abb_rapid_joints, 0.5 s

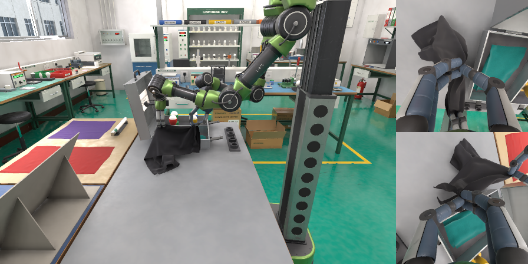R joints -34 12 102 24 -111 41, 492 99 184, 47 30 -83, 88 -16 44, 0, tips 0 -4 141, 12 7 144, -12 7 144. L joints -3 31 74 39 -93 108, 661 124 185, 1 0 -100, 17 -99 0, 0, tips 0 4 141, 12 -8 145, -12 -7 144. Torso joints 718. Base. Camera 307 1266 634, 13 -91 -39, -99 -14 -1
T_ROB_R: MoveAbsJ [-33.9,11.5,102.0,24.4,-111.1,41.2], vmax, fine, tool0;
T_ROB_R: g_MoveTo 0.0;
T_ROB_R: Set_thumb [0.0,-4.3,141.0];
T_ROB_R: Set_index [11.5,6.5,143.9];
T_ROB_R: Set_middle [-11.5,7.0,144.1];
T_ROB_L: MoveAbsJ [-2.5,30.7,74.4,39.0,-93.5,108.5], vmax, fine, tool0;
T_ROB_L: g_MoveTo 0.0;
T_ROB_L: Set_thumb [0.0,4.5,140.9];
T_ROB_L: Set_index [11.5,-8.5,144.6];
T_ROB_L: Set_middle [-11.5,-7.0,144.0];
Set_torso [718.4];
Set_base [0.0,0.0,0.0];

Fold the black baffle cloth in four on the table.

T_ROB_R: MoveAbsJ [-34.1,11.8,101.6,24.2,-111.0,41.4], vmax, fine, tool0;
T_ROB_R: Set_thumb [0.0,13.5,130.7];
T_ROB_R: Set_index [11.5,-8.8,136.3];
T_ROB_R: Set_middle [-11.5,-9.0,136.2];
T_ROB_L: MoveAbsJ [-2.2,30.8,74.1,39.2,-93.4,108.1], vmax, fine, tool0;
T_ROB_L: Set_thumb [0.0,-13.1,130.8];
T_ROB_L: Set_index [11.5,8.6,136.3];
T_ROB_L: Set_middle [-11.5,8.1,136.7];
Set_base [-1.6,-44.0,-1.7];
